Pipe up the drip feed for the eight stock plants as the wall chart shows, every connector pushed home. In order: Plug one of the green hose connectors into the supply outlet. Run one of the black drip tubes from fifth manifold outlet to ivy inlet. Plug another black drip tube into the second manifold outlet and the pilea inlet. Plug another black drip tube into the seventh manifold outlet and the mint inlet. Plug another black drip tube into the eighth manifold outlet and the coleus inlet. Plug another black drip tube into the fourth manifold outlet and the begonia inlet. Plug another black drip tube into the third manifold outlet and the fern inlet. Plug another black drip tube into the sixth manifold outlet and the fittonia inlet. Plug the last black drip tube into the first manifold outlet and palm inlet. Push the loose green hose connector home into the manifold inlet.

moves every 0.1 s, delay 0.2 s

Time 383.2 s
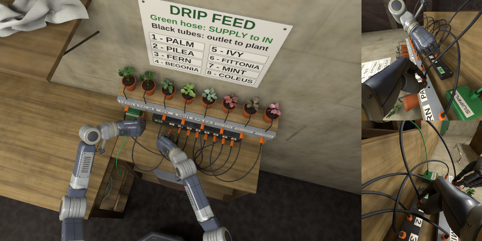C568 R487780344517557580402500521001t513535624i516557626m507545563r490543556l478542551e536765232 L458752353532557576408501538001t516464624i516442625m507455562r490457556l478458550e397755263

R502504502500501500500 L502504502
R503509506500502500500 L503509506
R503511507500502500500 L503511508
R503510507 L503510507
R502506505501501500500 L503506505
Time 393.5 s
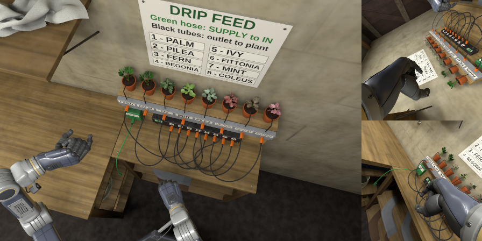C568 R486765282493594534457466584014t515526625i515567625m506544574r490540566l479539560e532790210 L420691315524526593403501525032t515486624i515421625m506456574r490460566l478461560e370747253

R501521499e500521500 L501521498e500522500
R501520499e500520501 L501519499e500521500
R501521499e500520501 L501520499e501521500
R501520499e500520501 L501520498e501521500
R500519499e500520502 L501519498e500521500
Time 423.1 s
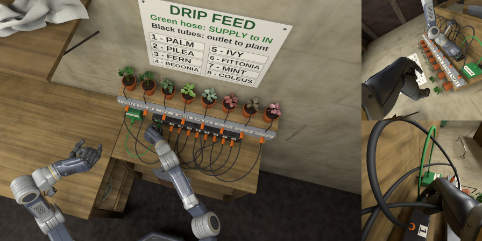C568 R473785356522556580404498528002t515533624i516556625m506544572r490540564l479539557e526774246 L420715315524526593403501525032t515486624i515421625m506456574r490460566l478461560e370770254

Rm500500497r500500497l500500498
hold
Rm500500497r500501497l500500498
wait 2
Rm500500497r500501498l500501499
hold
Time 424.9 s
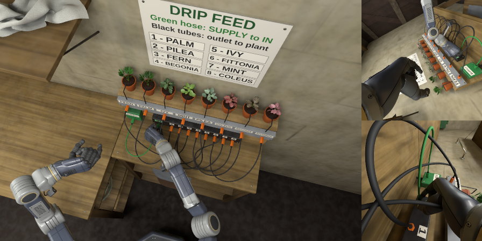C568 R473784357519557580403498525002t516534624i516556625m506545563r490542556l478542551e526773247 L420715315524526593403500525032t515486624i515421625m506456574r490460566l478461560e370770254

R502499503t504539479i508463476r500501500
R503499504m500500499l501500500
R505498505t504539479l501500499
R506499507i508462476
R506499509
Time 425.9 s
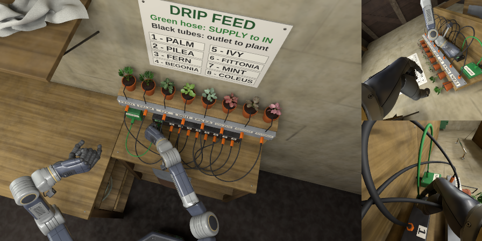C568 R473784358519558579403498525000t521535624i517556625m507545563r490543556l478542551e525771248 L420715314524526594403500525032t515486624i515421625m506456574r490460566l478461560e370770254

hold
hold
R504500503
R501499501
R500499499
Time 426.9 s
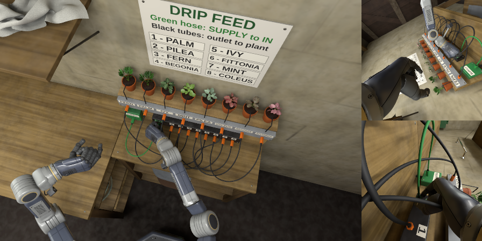C568 R473784359519557580403498525000t521535624i516556625m507545563r490543556l478542551e525771248 L420715315524526593403500525032t515486624i515421625m506456574r490460566l478461560e370770254

R500499499t500531486i506470484
Rt500511497i502489496
R501499499t500499500i500501500
Rt500499500i500502500
Rt500498499i500504500
Rt499497499i499504500
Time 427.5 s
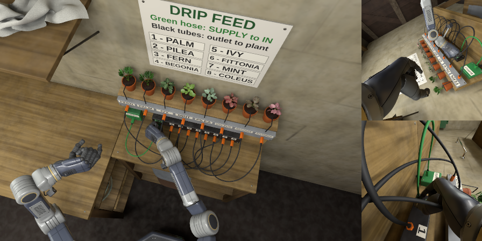C568 R473784359519557580403498525003t521533624i516556625m507545563r490543556l478542551e525771248 L420715315524526593403500525032t515486624i515421625m506456574r490460566l478461560e370770254

Rt497495500i499507500m500499505r500498503l500498504
Rt495496500m500499504r500499503l500499503
Rt495499500m500499508r500498507l501498506
Rt497501500r500500504l501499504
R501500496501500503500m500501504r500500504l500500503
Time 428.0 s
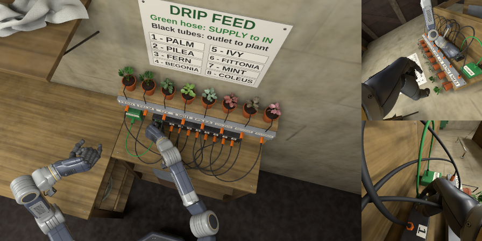C568 R473784359519557580403498525011t518527624i515564625m507544566r490542559l478540553e525771248 L420715315524526593403501525032t515486624i515421625m506456574r490460566l478461560e370770254

R501501493502501506500m500500502r500500502l500500502
R501501493502501507500m500500502r500500502
R501500493502501506500
Rm499500502r500499501l501500501
Rr500499501
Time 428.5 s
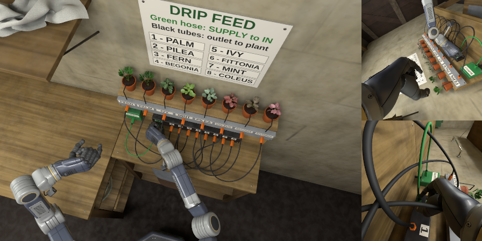C568 R473784358516557581404490526011t516528624i515565625m507543572r490541564l478539558e527775246 L420715315524526593403500525032t515486624i515421625m506456574r490460566l478461560e370770254

R500499499500500501500r500499501
Rt499504500i500496500
hold
Ri500496500
Rt500503500i500495500
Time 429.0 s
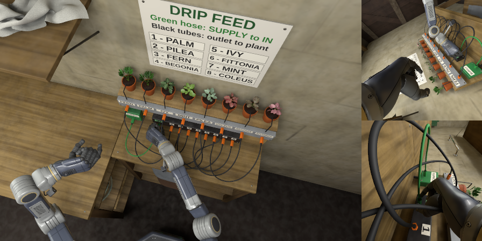C568 R473785357515557581405487527008t515530624i515563625m506543574r490540566l479539559e528777245 L420715315524526593403501525032t515486624i515421625m506456574r490460566l478461560e370770254

Rt500503500
Rt500504500i500495500
Rt500501500i500498500
Rt501507498i502492497m500500499r500500499l500500499
Rt501513495i502486494m501500497r500500497l500500497
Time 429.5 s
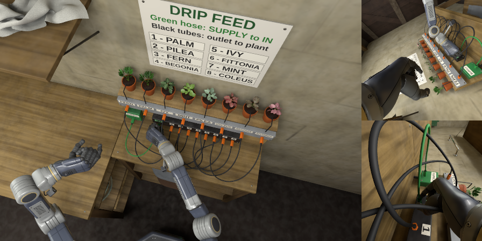C568 R473785357515557581405487527003t515533624i516559626m506543574r490540566l479539559e528777245 L420715315524526593403501525032t515486624i515421625m506456574r490460566l478461560e370770254

Rt502517494i503484493
Rm500500497r500500497
Ri503484494m500500497r500500497l501501498
Rm500500497l501501498
Rm500500497r500500497l501501498
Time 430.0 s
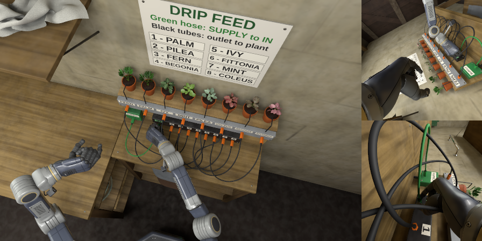C568 R473785357515557581405487527001t515534624i516557625m507543571r490540563l479539557e528777245 L420715315524526593403501525032t515486624i515421625m506456574r490460566l478461560e370770254

Rm500500497l500500498
Rm500500497r500501497l500500498
hold
R500498498500499500500m500500497r500501498l500501498
R499498497500498500500
R499498498
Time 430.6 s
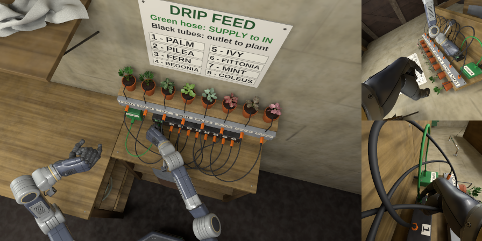C568 R473784357515557581404487526001t515534624i517556625m507543565r490541557l479540552e528777245 L420715315524526593403501525032t515486624i515421625m506456574r490460566l478461560e370770254

Rm500501499r500501499l500501499
R500498499
R500498499
Rr499502499
hold
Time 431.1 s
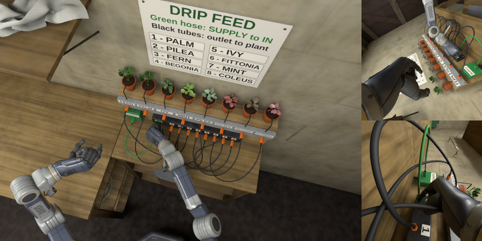C568 R473784357514557581404487525002t515534624i517556625m507544563r490542556l478542551e528777245 L420715315524526593403500525032t515486624i515421625m506456574r490460566l478461560e370770254

hold
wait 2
R502498499t503527489i504475487r500499501l500499501
R503498500t505538480i507464478
R503499502t505539480i507463477
R504499503r500501500l501500500
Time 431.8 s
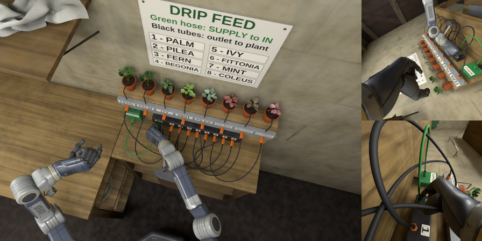C568 R473784357514557581404487525001t515534624i517556625m507544563r490543556l478542551e528776245 L420715315524526593403501525032t515486624i515421625m506456574r490460566l478461560e370770254

R505499504
R506500507t505539479r500501499
R507500509
R508500510
R509500510
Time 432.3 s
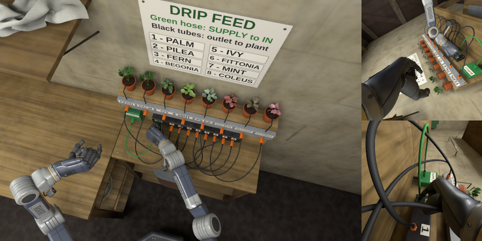C568 R473784358513557581404487525000t516535624i517556625m507544563r490543556l478541551e527776246 L420715314524526594403500525032t515486624i515421625m506456574r490460566l478461560e370770254

R509500510
hold
hold
R506500504
R503500499e505501499
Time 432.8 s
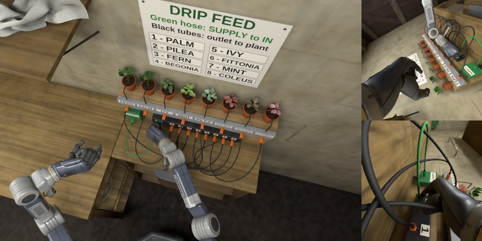C568 R473784358513557581404487524000t519535624i517556625m507544563r490543556l478541551e527774246 L420715314524526594403500525032t515486624i515421625m506456574r490460566l478461560e370770254

R501500497
R500500495
hold
R500499496i508462476
hold
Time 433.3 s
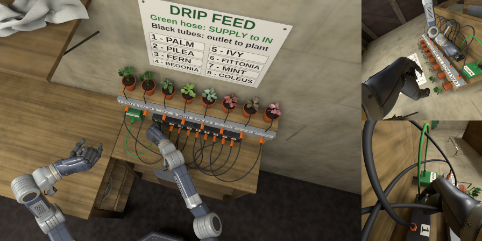C568 R473784357513557581404487525000t517535624i516556625m507544563r490543556l478541551e529776246 L420716315524526593403501525032t515486624i515421625m506456574r490460566l478461560e370770254

hold
R501499499t504538481i508462477
R501499500t503529487i506471485m500500502r500499502l500500501
Rt500509497i501492496m500500504r500499503l501498505
Rt499495500i499507500m500500507r500498508
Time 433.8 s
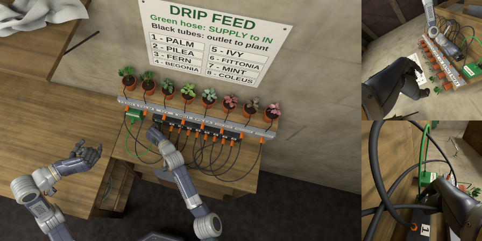C568 R473784357514557581404487525000t516536624i516556625m507544563r490543556l478541551e529776245 L420715315524526593403501525032t515486624i515421625m506456574r490460566l478461560e370770254

Rt499493500i499509500m500499505r500499505l501498506
Rt499492501i499509501m500500503
R501499498500500499500i499505501m500500502r500500502l500500503
R501499498t500498500i500501500m500500502r500500502
Rt500501500m499500502
